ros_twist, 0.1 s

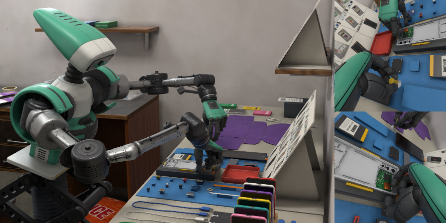R 584 -37 19, 1 1 -100, 25 97 1, 11, tips 18 28 106, 17 66 108, 6 43 74, -10 41 66, -21 39 59. L 562 163 73, 0 -1 -100, -57 82 0, 4, tips 15 -36 125, 25 -55 126, 6 -56 125, -10 -43 56, -22 -41 51. Base. Camera 907 -1483 614, -29 92 -25, 96 29 -2

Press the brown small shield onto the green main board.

right_twist: {linear: {x: 0.000, y: 0.000, z: 0.000}, angular: {x: 0.00, y: 0.00, z: 0.00}}
right_gripper: {position: 0.011}
right_thumb: {thumb_x: 0.000, thumb_y: 0.000, thumb_z: 0.000}
right_index: {index_x: 0.000, index_y: 0.000, index_z: 0.000}
right_middle: {middle_x: 0.000, middle_y: 0.000, middle_z: 0.000}
right_ring: {ring_x: 0.000, ring_y: 0.000, ring_z: 0.000}
right_little: {little_x: 0.000, little_y: 0.000, little_z: 0.000}
left_twist: {linear: {x: 0.000, y: 0.000, z: 0.000}, angular: {x: 0.00, y: 0.00, z: 0.00}}
left_gripper: {position: 0.000}
left_thumb: {thumb_x: 0.000, thumb_y: 0.000, thumb_z: 0.000}
left_index: {index_x: 0.000, index_y: 0.000, index_z: 0.000}
left_middle: {middle_x: 0.000, middle_y: 0.000, middle_z: 0.000}
left_ring: {ring_x: 0.000, ring_y: 0.000, ring_z: 0.000}
left_little: {little_x: 0.000, little_y: 0.000, little_z: 0.000}
cmd_vel: {linear: {x: 0.000, y: 0.000}, angular: {z: 0.00}}
